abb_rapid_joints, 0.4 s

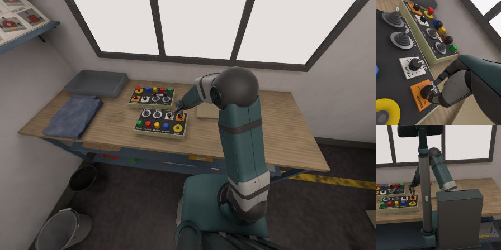R joints -28 31 111 1 0, 553 282 96, 0 0 -100, 88 47 0, 13, tips 15 26 124, 15 66 126, 7 44 74. Torso joints 607. Base. Camera 12 180 747, 57 5 -82, 9 -100 0
MoveAbsJ [-28.3,31.0,111.2,0.7,0.1], vmax, fine, tool0;
g_MoveTo 13.2;
Set_thumb [15.5,26.5,124.3];
Set_index [15.1,65.7,125.7];
Set_middle [6.6,43.8,74.1];
Set_torso [606.9];
Set_base [0.0,0.0,0.0];

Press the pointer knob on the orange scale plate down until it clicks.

MoveAbsJ [-28.2,31.3,111.2,0.3,0.0], vmax, fine, tool0;
g_MoveTo 2.8;
Set_thumb [15.1,32.8,124.4];
Set_index [16.1,55.7,125.8];
Set_middle [6.6,43.9,74.3];
